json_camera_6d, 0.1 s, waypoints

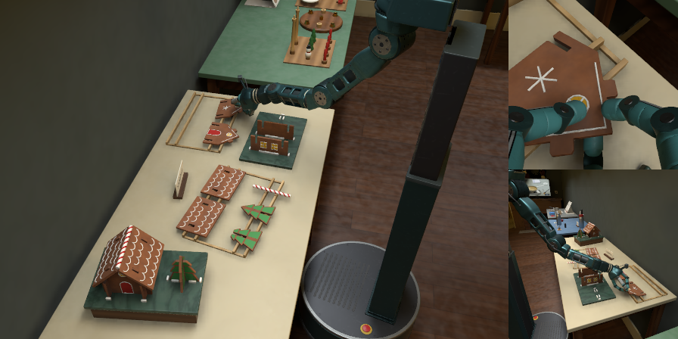R -50 -275 2131, -29 10 95, 96 5 28, 18, tips 0 -16 150, 15 9 151, -16 9 151. Base. Camera 1284, 0 -74 -68
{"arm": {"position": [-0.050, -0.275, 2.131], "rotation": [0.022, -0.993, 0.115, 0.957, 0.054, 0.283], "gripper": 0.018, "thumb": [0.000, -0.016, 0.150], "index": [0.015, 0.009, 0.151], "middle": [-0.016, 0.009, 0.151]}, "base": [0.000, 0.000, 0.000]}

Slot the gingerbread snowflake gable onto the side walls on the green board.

{"arm": {"position": [-0.052, -0.280, 2.127], "rotation": [-0.011, -0.997, 0.075, 0.961, 0.010, 0.277], "gripper": 0.000, "thumb": [0.000, -0.012, 0.148], "index": [0.006, 0.004, 0.146], "middle": [-0.008, 0.005, 0.147]}, "base": [0.000, 0.000, -0.001]}
